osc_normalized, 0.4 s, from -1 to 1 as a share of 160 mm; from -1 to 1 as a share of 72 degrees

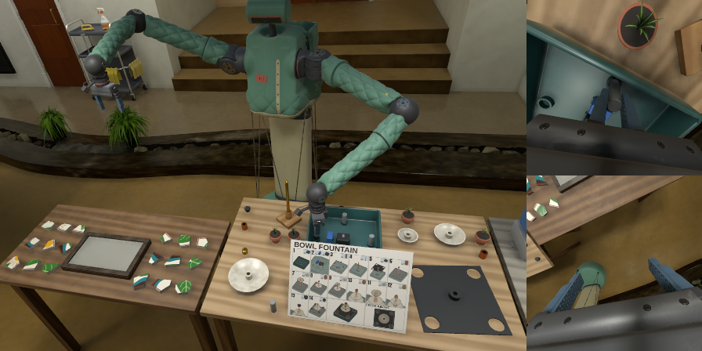R 700 -577 542, 0 0 -100, 0 -100 0, 110. L 743 416 79, 0 0 -100, -91 -41 0, 21. Base. Camera 1816 702 1263, -71 -34 -62, -37 92 -9

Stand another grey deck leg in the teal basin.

[-0.002, -0.002, 0.001, 0.000, 0.000, 0.000, -1.00, 0.001, 0.000, -0.033, 0.000, 0.000, 0.000, 0.80, 0.000, 0.000, 0.000]
